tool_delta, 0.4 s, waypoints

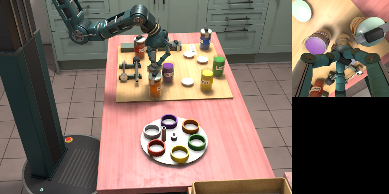R 33 835 1305, 0 100 0, -97 0 -23, 10, tips 0 -10 148, 13 7 150, -13 7 150. Base. Camera 962, -1 61 79, 100 2 0

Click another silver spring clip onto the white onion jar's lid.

R500501499499500500510t500520487i468481473m532481473 B500500500
